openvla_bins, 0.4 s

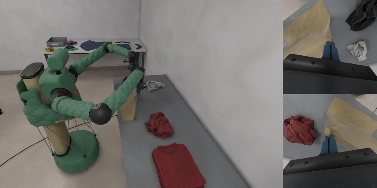R -26 -7 1253, -6 81 59, -79 -40 46, 2. L -101 -213 1533, -6 81 58, 46 -49 74, 2. Base. Camera 1814, 5 -81 -58

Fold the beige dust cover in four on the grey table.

167 157 161 128 128 128 6 167 158 161 128 128 128 3 128 128 128
